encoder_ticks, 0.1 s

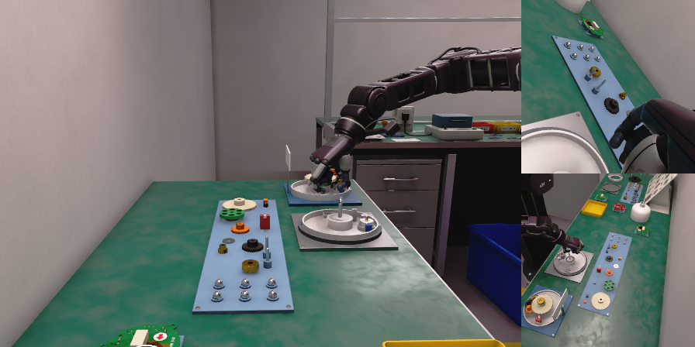R joints 87 77 -101 118 82 -40 2, 444 -237 86, 1 2 -100, 77 64 2, 18, tips 13 18 91, 14 61 92, 5 37 62, -9 33 55, -18 33 50. Torso joints 599. Base. Camera 445 591 332, 16 -96 -24, -99 -16 -1
3036,2926,903,3386,2985,1591,2073,18,13,18,91,14,61,92,5,37,62,-9,33,55,-18,33,50,599,0,0,2048

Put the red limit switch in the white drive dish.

3042,2842,902,3310,2884,1578,2254,19,13,18,90,14,61,92,5,37,62,-9,33,55,-18,33,50,599,0,0,2048
